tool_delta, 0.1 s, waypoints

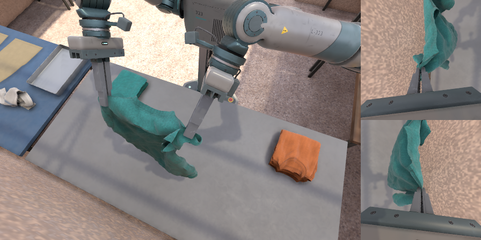R -237 447 262, -7 73 -68, -46 -63 -63, 3. L -2 434 161, -42 72 -56, 13 65 75, 5. Base. Camera 979, -5 91 40, 100 6 0

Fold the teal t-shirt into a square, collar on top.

R501507494498496497501 L500500500500502502502 B500500500
